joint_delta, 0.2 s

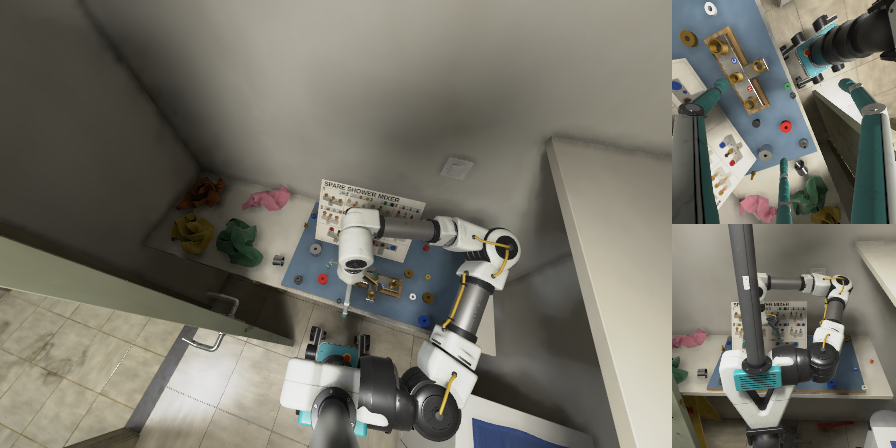R joints 108 27 -78 121 -69 98 160, 303 -5 1077, 0 0 -100, -47 88 0, 175, tips 0 -96 200, 83 48 200, -83 48 200. Torso joints 322. Base. Camera 93 7 1832, 50 8 -86, 15 -99 0

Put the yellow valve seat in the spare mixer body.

R465587514525473523182500 T497 B500500500
